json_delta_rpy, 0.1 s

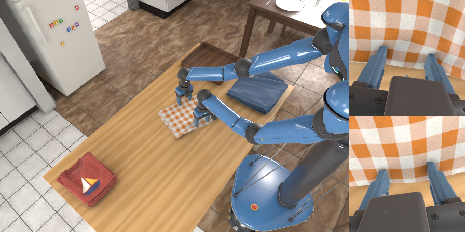R 679 -167 14, 0 0 -100, 67 74 0, 63. L 536 -41 18, 0 0 -100, -71 -71 0, 62. Base. Camera 396 805 1213, 20 -56 -80, -95 -31 -2

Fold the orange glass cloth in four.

{"right": {"rotation": {"roll": 0.1, "pitch": -0.2, "yaw": 0.0}, "grip": 0.63}, "left": {"position": {"x": -0.3, "y": 0.1, "z": -0.7}, "rotation": {"roll": -0.1, "pitch": 0.2, "yaw": 0.0}, "grip": 0.63}}
